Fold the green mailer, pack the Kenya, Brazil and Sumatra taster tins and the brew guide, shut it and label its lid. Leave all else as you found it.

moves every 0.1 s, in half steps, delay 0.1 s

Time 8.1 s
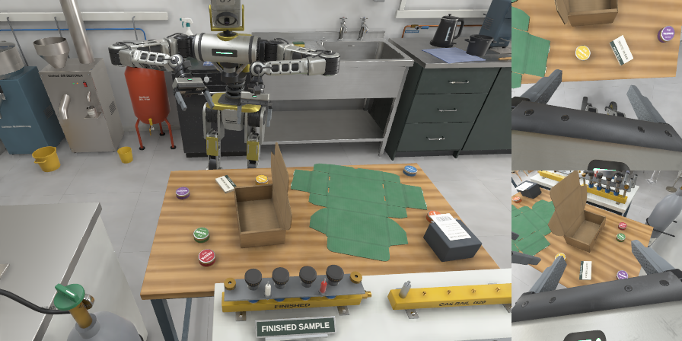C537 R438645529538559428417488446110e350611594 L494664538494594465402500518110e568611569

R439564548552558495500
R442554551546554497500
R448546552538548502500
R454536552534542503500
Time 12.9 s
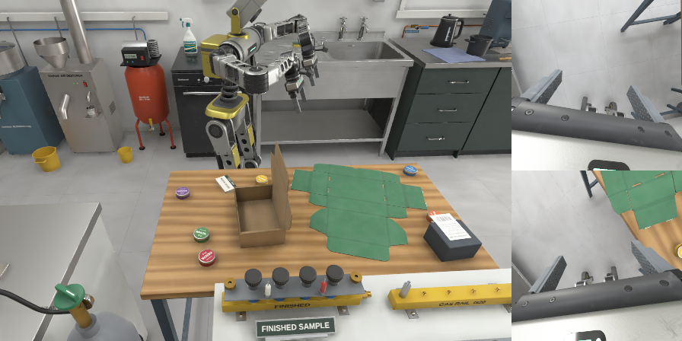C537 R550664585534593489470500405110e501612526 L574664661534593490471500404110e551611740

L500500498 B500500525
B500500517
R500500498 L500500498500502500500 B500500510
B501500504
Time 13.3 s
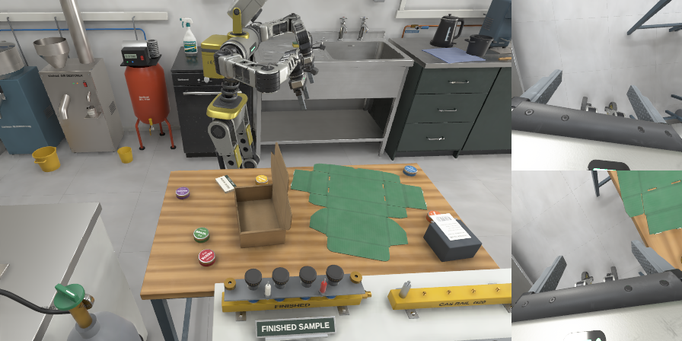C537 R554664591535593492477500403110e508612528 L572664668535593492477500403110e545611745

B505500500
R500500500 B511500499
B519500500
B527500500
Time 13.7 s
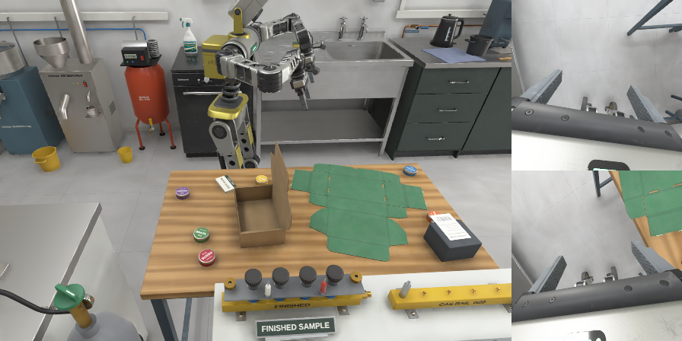C537 R557664590535593492477500403110e512612527 L575664668535593492477500403110e550611744

B535500500
B541500500
B547500500
B552500500
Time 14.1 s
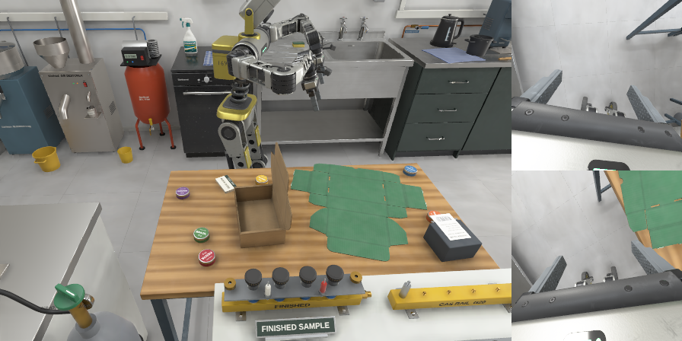C537 R572664586535593492477500403110e528612523 L590664664535593492477500403110e566611740

B557500500
B561500500
B565500500
B568500500
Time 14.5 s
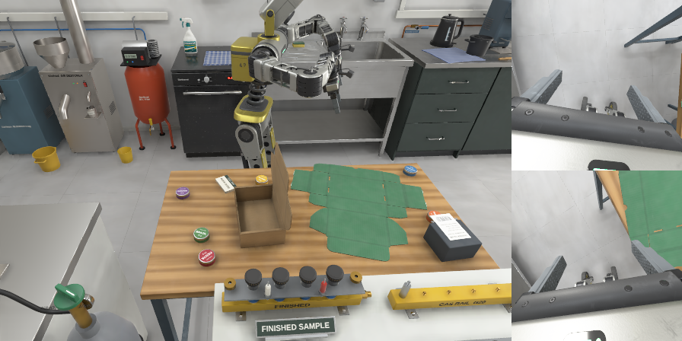C537 R596664581535593492477500403110e554612517 L615664659535593492477500403110e591611734

B571500500
B572500500
B573500500
B573500500
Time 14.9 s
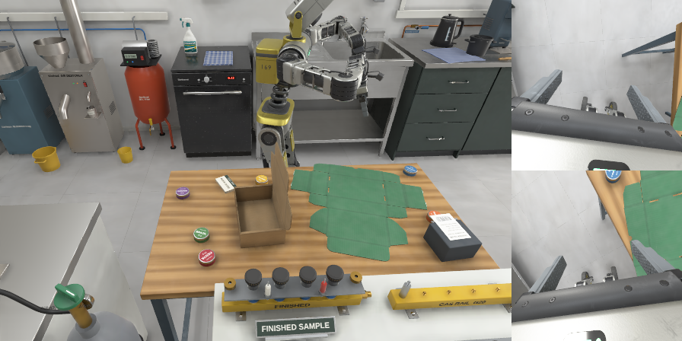C537 R626664574535593492477500403110e584612510 L644664652535593492477500403110e621611727

B572500499
B570500499
L498500500 B568500500
B565500500
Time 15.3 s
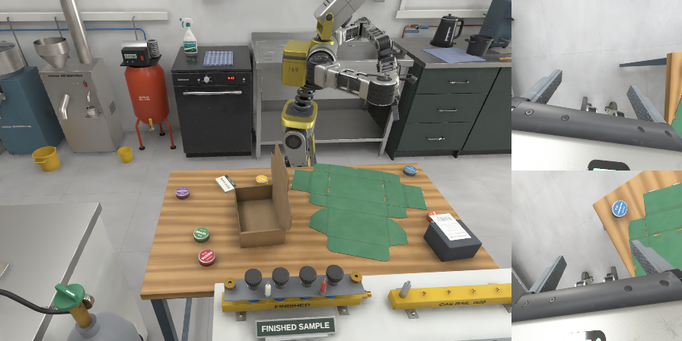C537 R656664566535593492477500403110e613612503 L674664644535593492477500403110e651611720

B561500500
B557500500
B552500500
B546500500
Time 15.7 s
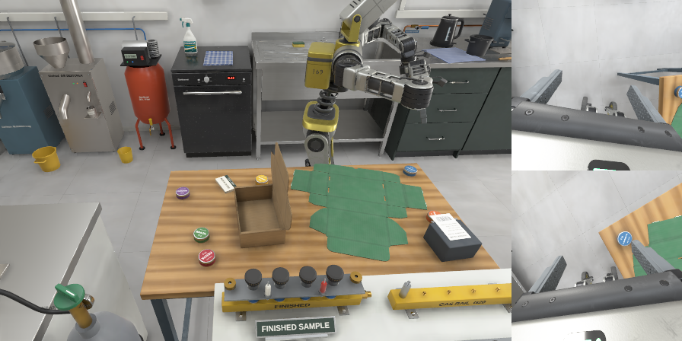C537 R681664560535593492477500403110e637612497 L699664638535593492477500403110e675611714

B539500500
B533500500
B526500500
B519500500
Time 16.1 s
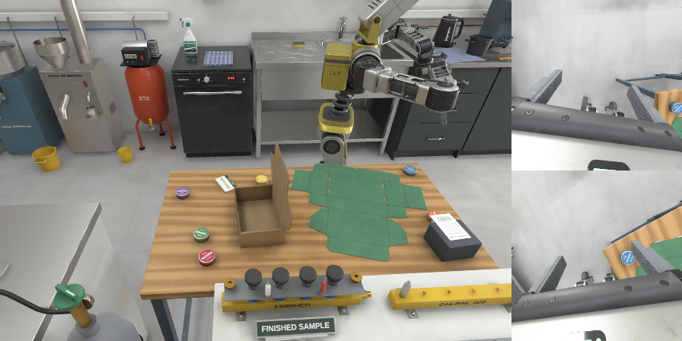C537 R697664557535593492477500403110e652612494 L715664635534594492477500403110e690611711

B511500500
hold
B501500496
B500500489
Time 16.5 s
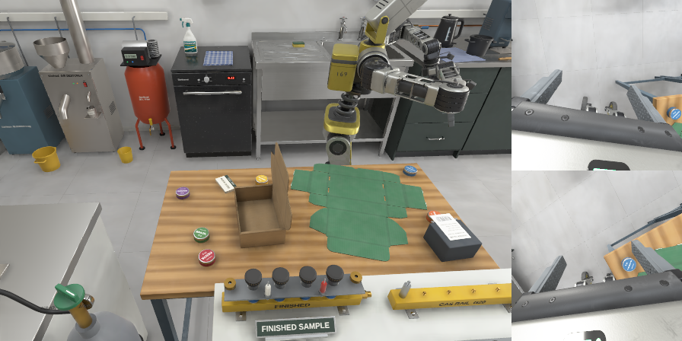C537 R701664556535593492477500403110e654612493 L719664634534593492477500403110e693611710

B500500482
B500500476
R498500500 L500500498 B500500469
L500500498 B500500462
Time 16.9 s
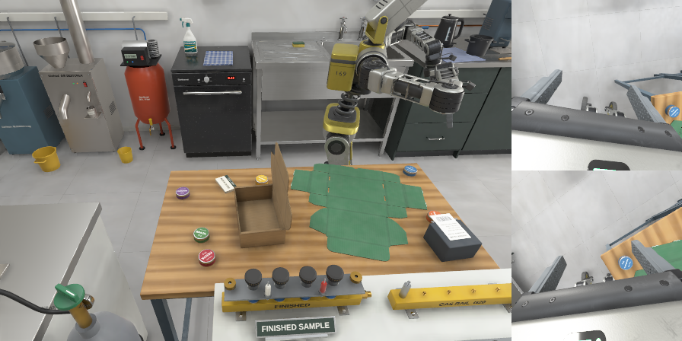C537 R697664551534593490471500404110e646612491 L720664627534593490471500404110e699611704

B500500456
R498500498 B501500450
B501500444
B500500439
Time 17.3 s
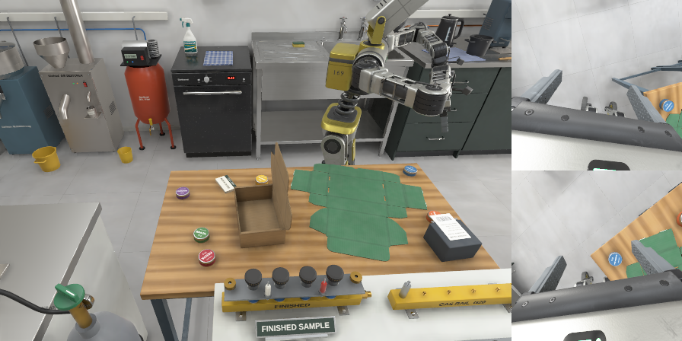C537 R688664539533593485458500409110e628612487 L722664612532593485458500409110e712611690

L500500498 B500500435
B500500430
B500500426
B500500423
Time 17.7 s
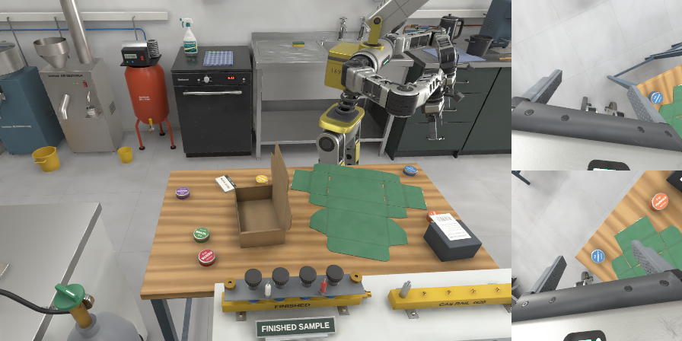C537 R672664525529593479441500419110e602612486 L720664590529593479441500419110e727611667

B500500420
B500500417
B500500416
B500500415
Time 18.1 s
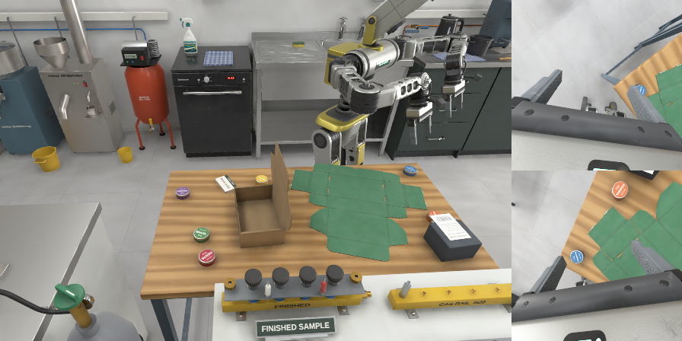C537 R650664513523593473423500436110e572612492 L712664564523594473423500436110e737611637

B500500414
B500500414
B500500415
B500500416
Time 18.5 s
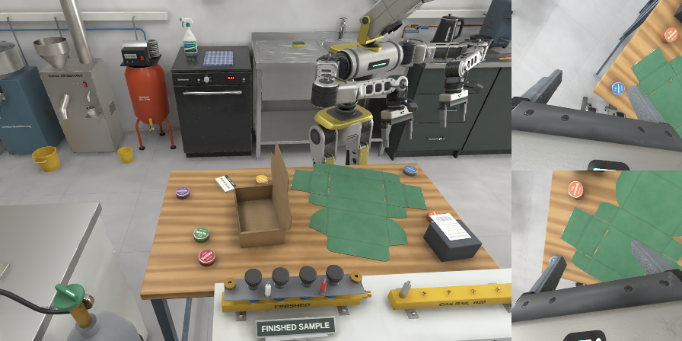C537 R624664506515593468410500457110e543612506 L697664540515594468409500458110e739611604

B500500418
B500500420
B500500423
B500500426
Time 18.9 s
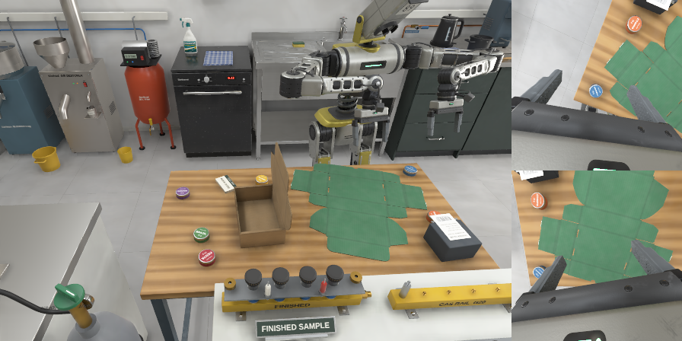C537 R598664506507593465402500481110e520612525 L677664521507594465402500481110e734611574

B500500431
B500500435
B500500440
B500500445
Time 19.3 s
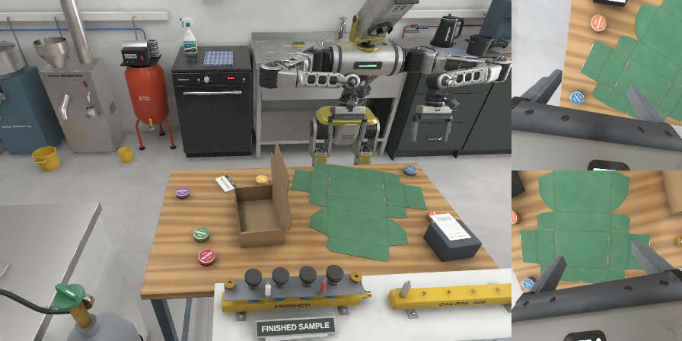C537 R578664511500593464400500501110e505612545 L658664510500593465400500501110e725611550

B500500450
B500500456
B500500463
L502500500 B500500470
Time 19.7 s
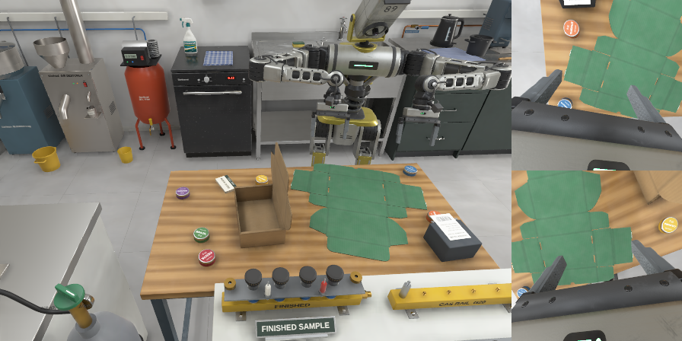C537 R564664517495593465401500515110e497612559 L643664504495593465401500515110e716611536

R502500498 B500500476
B500500483
L502500500 B500500490
hold
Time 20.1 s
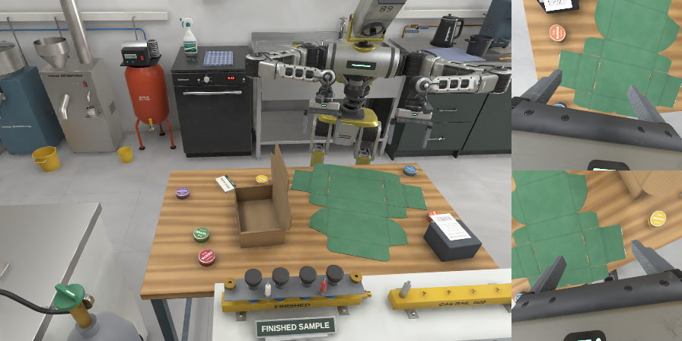C537 R558664520492593465402500522110e495612565 L636664502492593465402500522110e712611530

hold
R509546524509500496460 L515546524510500500460
R518594549518500492460 L529594547520500500460
R524616562524498491460 L537614559525500499460
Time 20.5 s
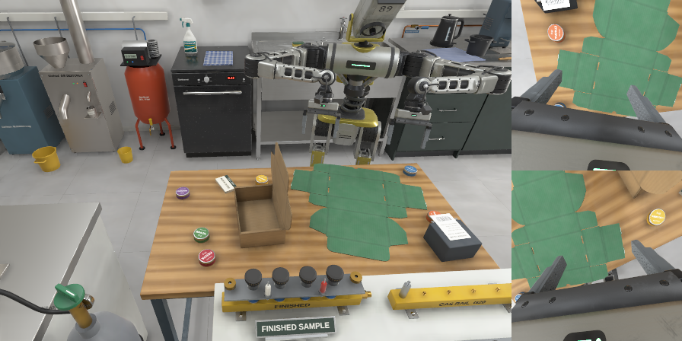C537 R559671524494595469402501522089e495617565 L638671506492595470402499522089e714616533

R524612562524498491481 L537612559525500499481
R524612562522498490500e506554501 L537612559525500499500e520532523
R522610560522500490500 L537612559525502499500
R522610560522500490500 L535610558525502499500
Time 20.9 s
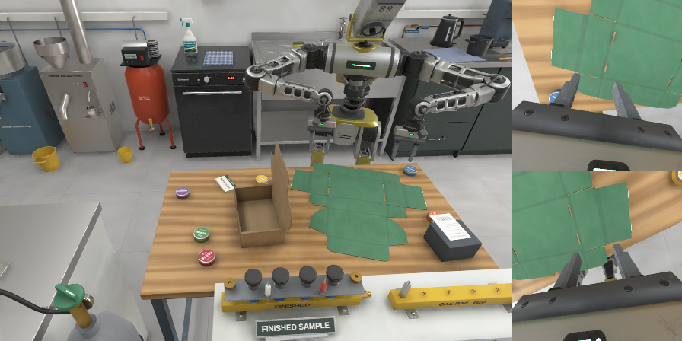C537 R564695537501599486402504521055e496629565 L646695518493599488402496522055e719623538

R521602557520500490500 L534602554525500499500
R513564535514498493500 L522564533515500499500
R503522513 L508522512
hold
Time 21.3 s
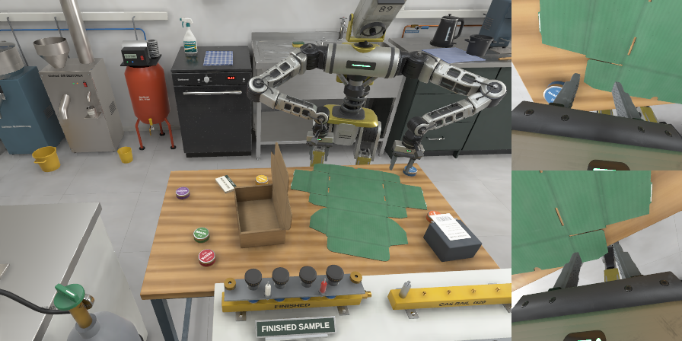C537 R567712546507600498403507521055e497638567 L651712527493600501403493522055e720628540

hold
L500498500
hold
R500500498
R500498498
hold
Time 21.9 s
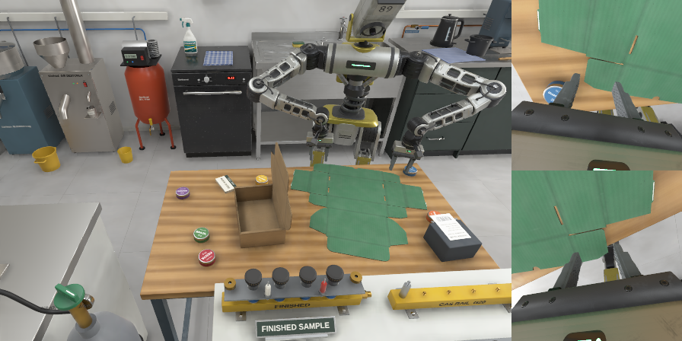C537 R567712546507600498403507521055e497638567 L651712527493600501403493522055e720628540

hold
hold
R502524498 L498524502
R506548499e511520494 L496546501
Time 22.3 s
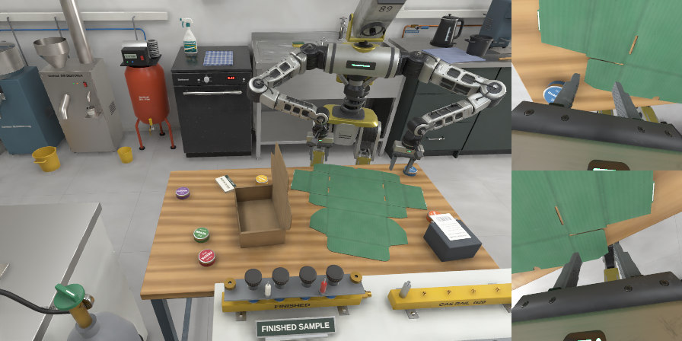C537 R568714546507600498403507521055e498638567 L651714527493600501403493522055e719629539

R506552501 L496550501
R504540501 L498540502
R502528500 L498530502
R502520500 L500520502
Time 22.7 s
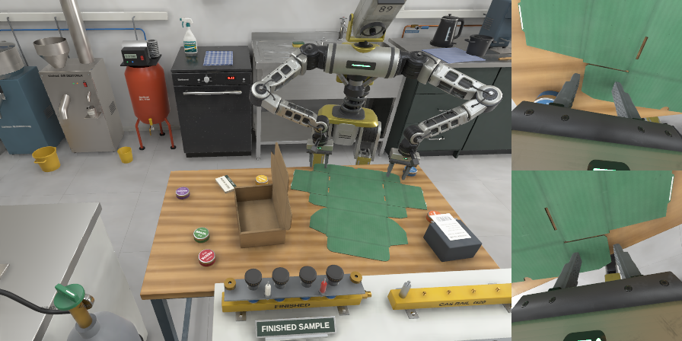C537 R569723546507600498403507521055e500643566 L650723528494600501403493522055e716633537

R500510500 L500510500
hold
hold
R504504499 L496504501
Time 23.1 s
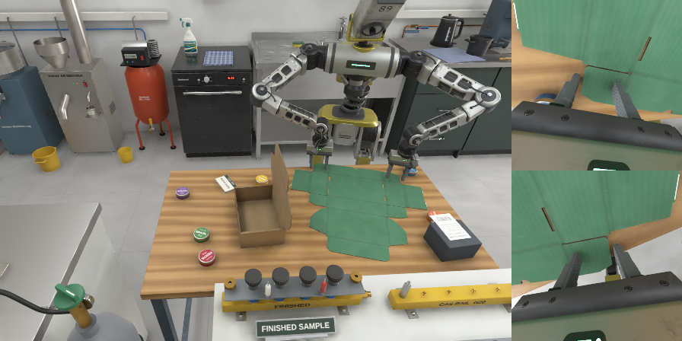C537 R569723546506600498403507521055e500643566 L650724528494600501403494522055e716634537

R509502498 L491504502
R513502497 L487504503
R513502497500502502500 L485502503500500500500
R509496498502500511500 L487498503499500494500e481502482
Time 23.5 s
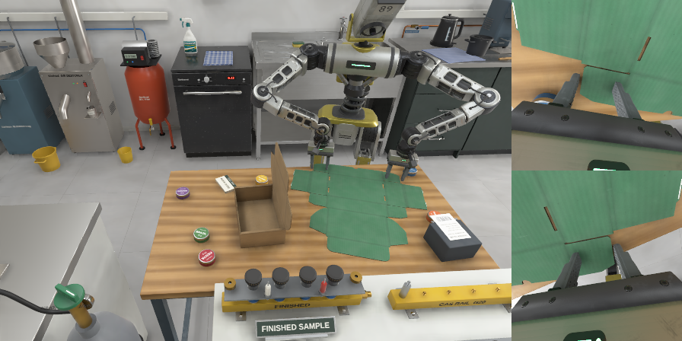C537 R570724545505600499403505522055e502644564 L649724528496600501402496522055e715635536

R504490499505500517500 L491490502497500483500e469502471
R507482497505500524500 L491484502495500476500e458504465
R511474498504500521500 L489476502494500478500
R517464495500500502500 L483464505498500498500
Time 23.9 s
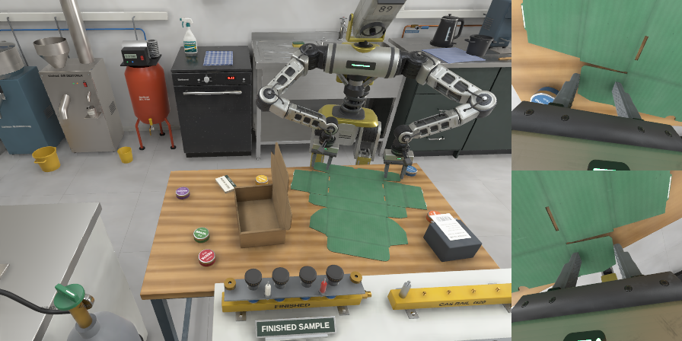C537 R571720545488599502403488522056e510643557 L649721528512599497403512521056e707635529

R524454495496500481500 L474454505504502519500
R530450492494498470500 L468450508506502532500
R536454493493498466500 L463454509507500534500
R539464492491500463500e468488526 L459464510509500535500
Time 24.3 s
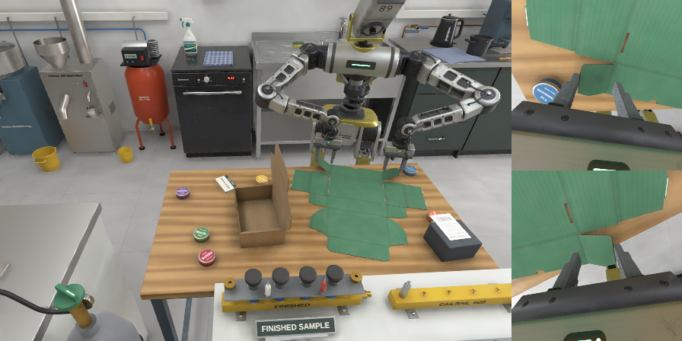C537 R575711544504600499402504522056e504640560 L644711529496600500402496521056e714630533

R541472490493500466500 L459472510509502535500
R543482491494500470500 L455482511508502532500
R545494491495500474500 L455494511505500526500
R545510489 L453510511505500517500
